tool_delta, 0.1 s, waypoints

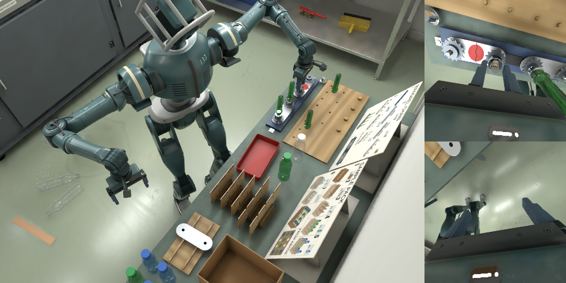R -363 1151 642, 0 100 0, -83 0 -55, 110. L 348 1260 1262, 0 100 1, -59 0 -81, 34. Base. Camera 1350, -5 80 60, 100 6 0

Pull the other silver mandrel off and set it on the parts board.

R500500501 L500500507500500499500 B500500500
